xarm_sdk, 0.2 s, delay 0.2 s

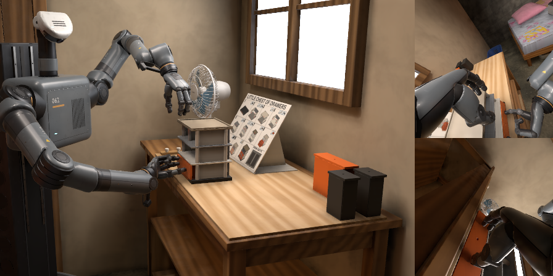R 455 206 804, 75 65 13, -66 74 12, 70, tips 17 4 123, 28 90 124, 6 90 125, -13 40 67. L 460 171 1019, 0 0 -100, -91 42 0, 50, tips 17 -13 123, 27 -80 124, 6 -80 124, -13 -40 67. Base. Camera 1148 -1268 1262, -36 91 -21, 93 37 1
right.set_servo_cartesian([454.6, 205.6, 803.7, 42.8, 80.2, 84.0])
right.set_gripper_position(617)
right.move_thumb(16.9, 3.8, 123.3)
right.move_index(27.5, 90.3, 124.4)
right.move_middle(5.6, 89.7, 124.6)
right.move_ring(-13.1, 40.2, 66.6)
left.set_servo_cartesian([459.9, 170.7, 1018.8, 179.9, 0.0, -115.1])
left.set_gripper_position(446)
left.move_thumb(17.1, -13.2, 123.4)
left.move_index(26.6, -80.2, 124.1)
left.move_middle(5.6, -79.9, 124.4)
left.move_ring(-13.1, -40.4, 66.8)
base.move(0.0, 0.0, 0.0)

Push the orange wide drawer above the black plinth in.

right.set_servo_cartesian([463.5, 213.1, 804.3, 43.4, 80.2, 84.5])
right.set_gripper_position(615)
right.move_thumb(17.0, 3.0, 123.3)
right.move_index(27.1, 90.3, 124.4)
right.move_middle(5.6, 90.1, 123.9)
right.move_ring(-13.2, 40.2, 66.7)
left.set_servo_cartesian([460.1, 170.6, 1018.6, 179.9, 0.0, -115.1])
left.set_gripper_position(448)
left.move_thumb(18.0, -13.8, 123.2)
left.move_index(26.5, -80.3, 124.1)
left.move_middle(5.6, -80.4, 124.4)
left.move_ring(-13.3, -40.4, 66.9)
